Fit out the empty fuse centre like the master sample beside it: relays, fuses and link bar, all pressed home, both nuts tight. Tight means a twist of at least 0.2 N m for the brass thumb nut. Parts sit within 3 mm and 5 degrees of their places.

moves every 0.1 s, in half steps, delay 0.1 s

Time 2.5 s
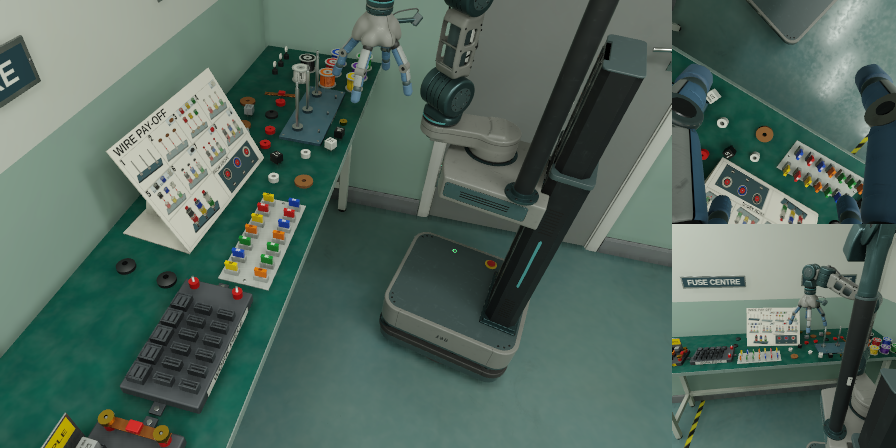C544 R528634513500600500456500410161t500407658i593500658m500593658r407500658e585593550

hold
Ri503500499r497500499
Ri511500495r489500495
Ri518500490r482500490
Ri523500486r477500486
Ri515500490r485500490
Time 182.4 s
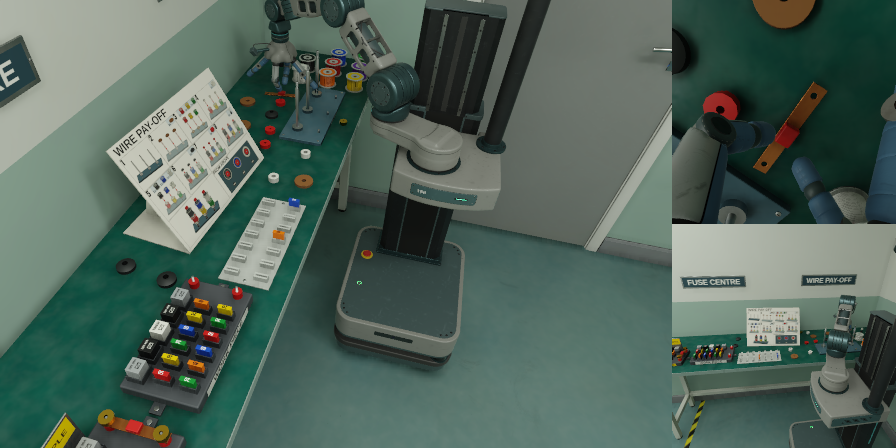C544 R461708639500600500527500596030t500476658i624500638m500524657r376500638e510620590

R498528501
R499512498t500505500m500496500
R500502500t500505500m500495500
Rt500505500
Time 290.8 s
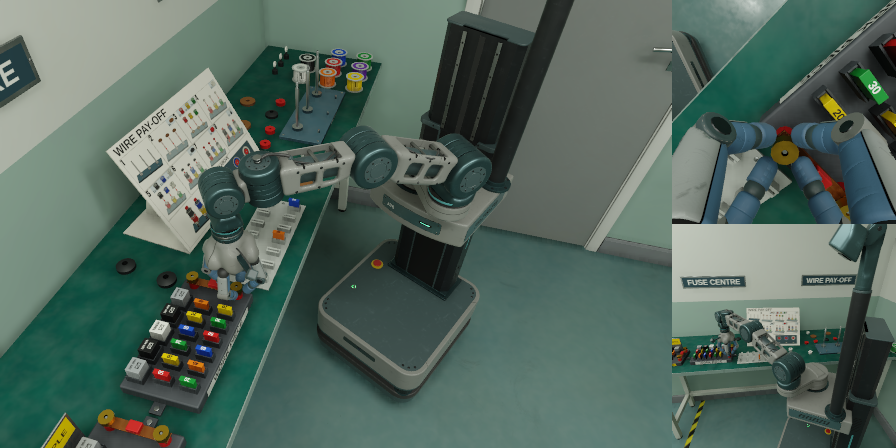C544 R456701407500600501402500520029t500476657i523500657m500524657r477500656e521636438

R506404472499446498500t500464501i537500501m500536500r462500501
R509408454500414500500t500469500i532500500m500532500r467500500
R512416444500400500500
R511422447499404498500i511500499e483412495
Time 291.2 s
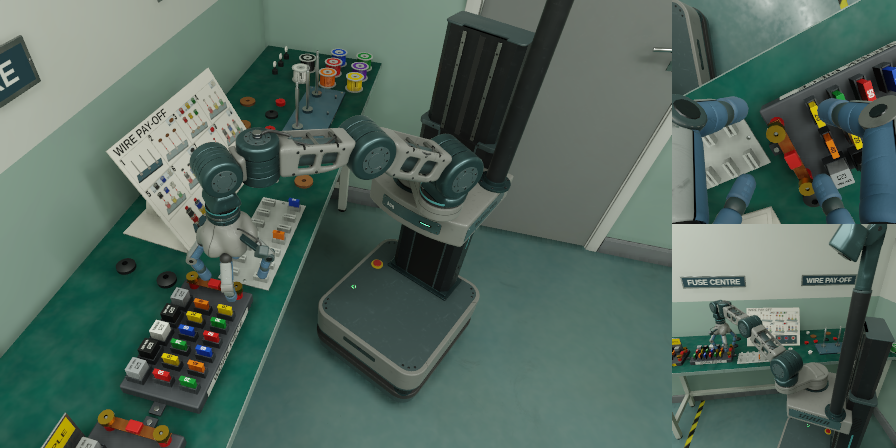C544 R457683401500600500401500483101t500439658i559500658m500559658r441500658e519629436

R509434460499418498500e484444493
R507450471500436500500r498500500e484488490
R508470478500460500500
R504488489
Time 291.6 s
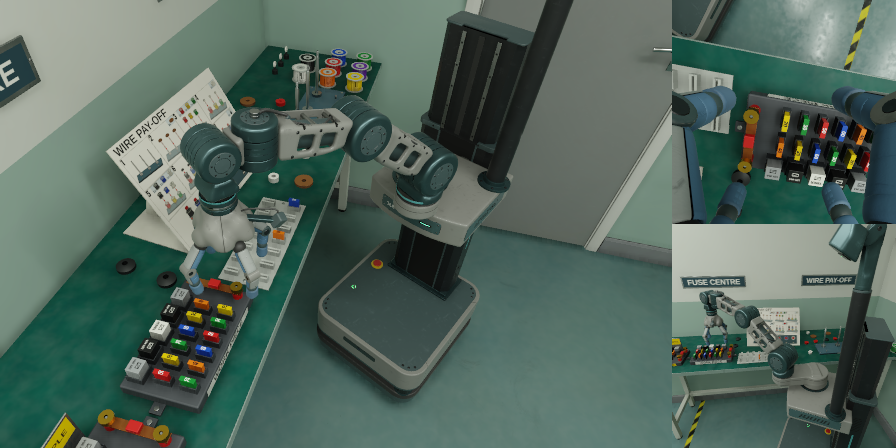C544 R459669392500600500429500430119t500431657i569500657m500569658r431500658e516619434

R499498498
hold
R502500499500500500500
hold
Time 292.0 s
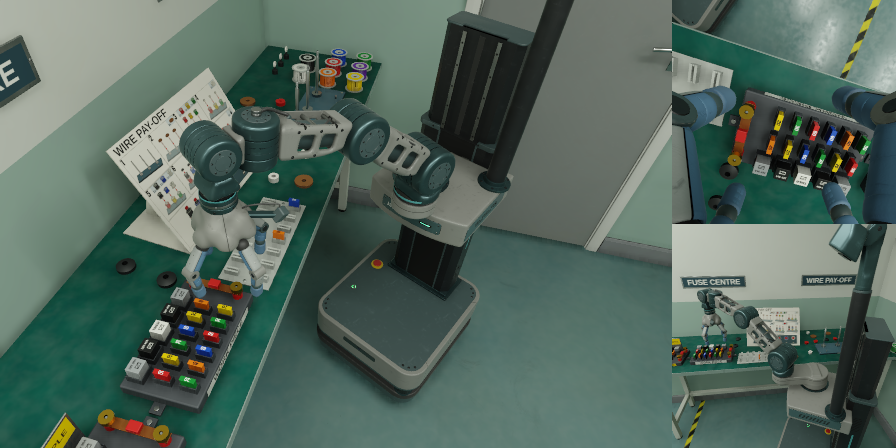C544 R460668391500600500434500425119t500431657i569500657m500569658r431500658e515620434

R500500500
hold
hold
hold
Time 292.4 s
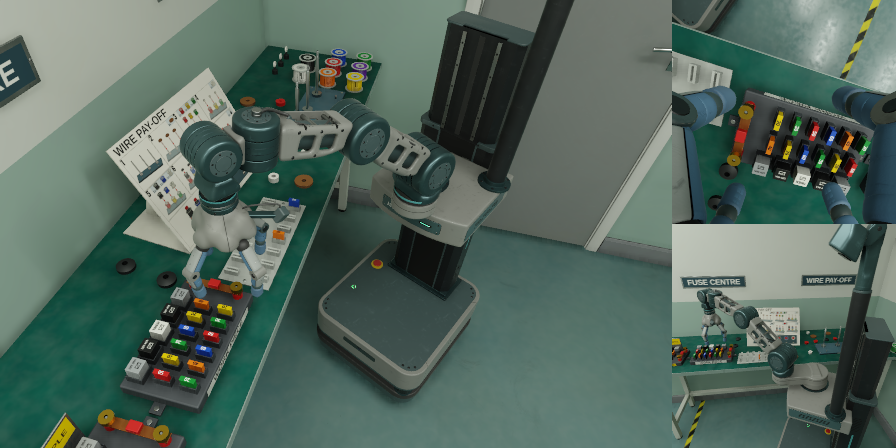C544 R460668391500600500434500425119t500431657i569500657m500569658r431500658e515620434

R500502500
hold
hold
hold
hold
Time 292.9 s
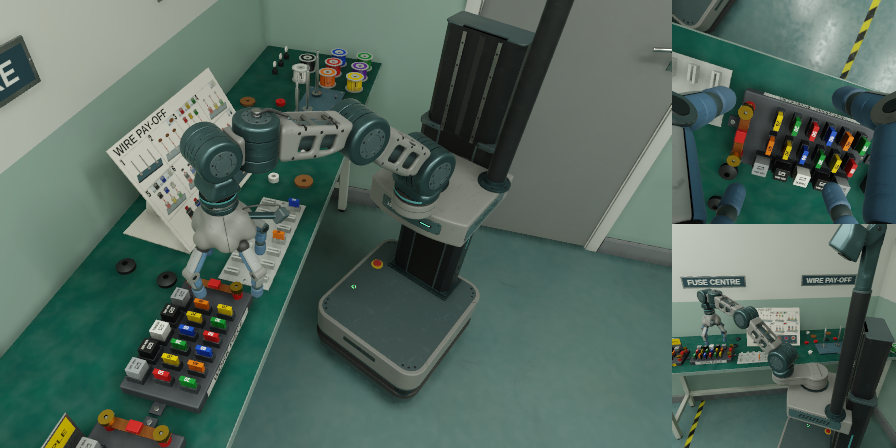C544 R460668391500600500434500425119t500431657i569500657m500569658r431500658e515620434

hold
hold
hold
hold
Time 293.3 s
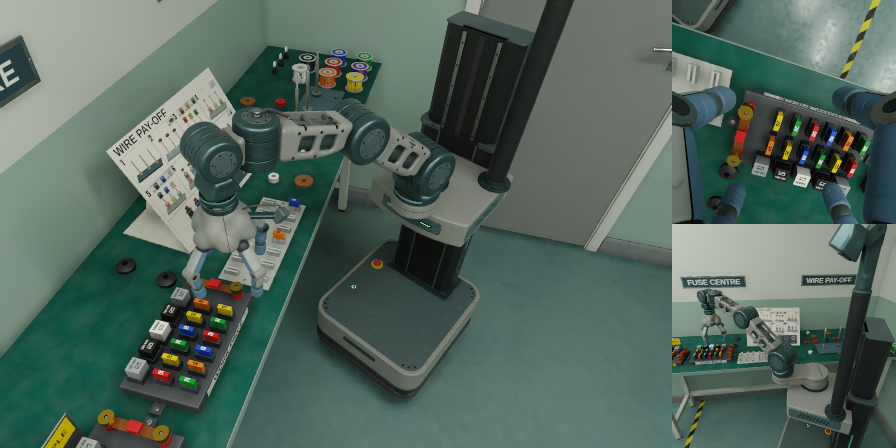C544 R460668391500600500434500425119t500431657i569500657m500569658r431500658e515620434

hold
hold
hold
hold
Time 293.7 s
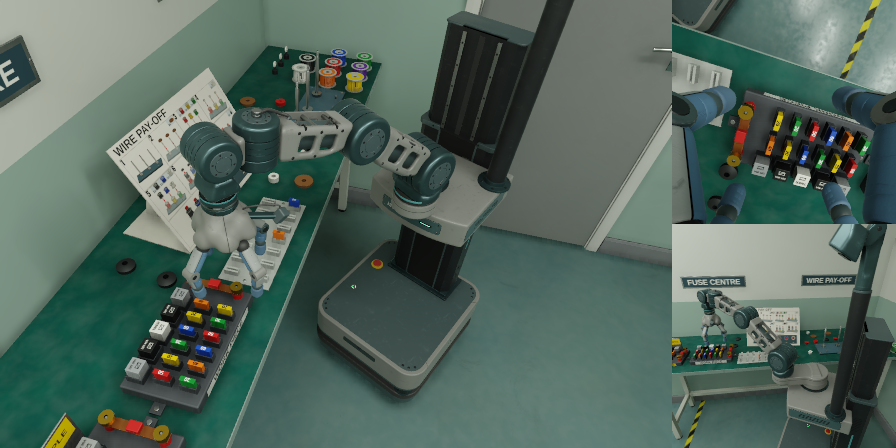C544 R460668391500600500434500425119t500431657i569500657m500569658r431500658e515620434

done
